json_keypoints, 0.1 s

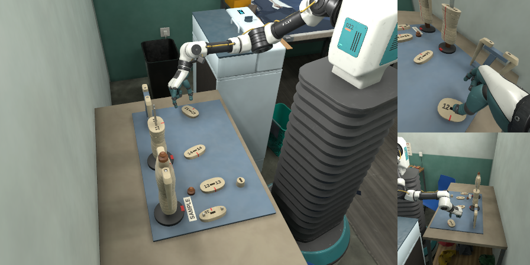R 479 -436 93, -6 34 -94, 98 18 0, 46, tips 15 5 124, 15 89 125, 6 43 74, -10 40 66, -21 39 59. Base. Camera 994 606 979, -36 -64 -68, -87 50 0
{"arm": {"points": [485.8, -476.5, 205.2, 446.2, -441.9, 92.4, 511.3, -429.7, 92.7], "thumb": [14.9, 4.9, 124.4], "index": [14.7, 88.7, 125.5], "middle": [6.1, 43.4, 74.1], "ring": [-9.7, 40.1, 65.6], "little": [-21.4, 38.9, 59.3]}, "base": [0.0, 0.0, 0.000]}

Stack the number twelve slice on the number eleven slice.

{"arm": {"points": [460.9, -492.3, 181.2, 419.2, -460.4, 68.3, 483.4, -444.9, 68.3], "thumb": [14.9, 4.8, 124.4], "index": [14.8, 89.1, 125.4], "middle": [6.1, 43.4, 74.0], "ring": [-9.8, 40.1, 65.4], "little": [-20.9, 38.9, 59.1]}, "base": [0.0, 0.1, 0.000]}
